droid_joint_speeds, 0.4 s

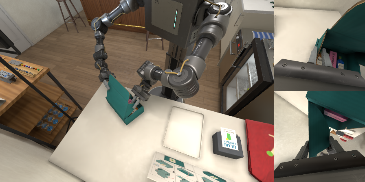R joints 61 35 -102 84 5 23 23, 567 -49 169, 21 94 -25, -81 3 -59, 64. L joints 77 20 -111 112 -73 -68 7, 549 150 154, 74 1 -67, 5 -100 4, 16. Torso joints 877. Base. Camera 754 509 852, -34 -49 -80, -75 65 -8

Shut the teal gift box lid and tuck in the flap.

[-0.03, -0.01, 0.00, -0.02, 0.02, -0.01, -0.01, 0.83, 0.68, -0.75, -0.99, 0.46, -0.36, 0.39, 1.77, 0.85, 0.015, 0.000, 0.000, 0.000]
